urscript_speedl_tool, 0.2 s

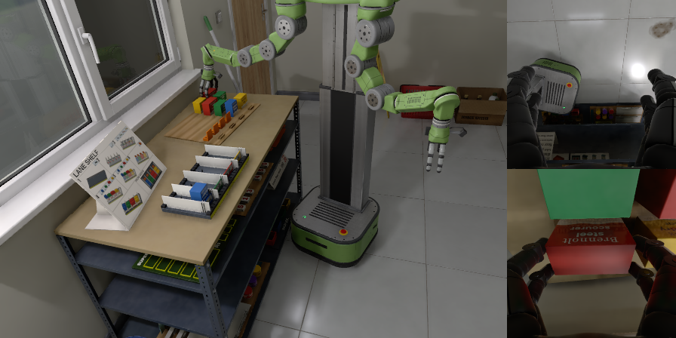R -366 872 2180, -16 98 8, -43 0 -90, 92, tips 18 -55 147, 18 53 147, -18 53 147, -18 -55 147. L 627 867 1246, 0 100 0, -38 0 -93, 126, tips 18 74 147, 18 -74 147, -18 -74 147, -18 74 147. Base. Camera 957, -6 56 83, 99 10 0

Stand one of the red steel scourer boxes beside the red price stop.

speedl(in_tool([-0.029, -0.001, -0.160, 0.00, 0.00, 0.00]), a=5) # right
rq_move(99) # right
set_thumb([0.000, 0.000, 0.000]) # right
set_index([0.000, 0.000, 0.000]) # right
set_middle([0.000, 0.000, 0.000]) # right
set_ring([0.000, 0.000, 0.000]) # right
speedl(in_tool([0.000, 0.000, 0.000, 0.00, 0.00, 0.00]), a=5) # left
rq_move(0) # left
set_thumb([0.000, 0.000, 0.000]) # left
set_index([0.000, 0.000, 0.000]) # left
set_middle([0.000, 0.000, 0.000]) # left
set_ring([0.000, 0.000, 0.000]) # left
set_base([0.000, 0.000, 0.00])
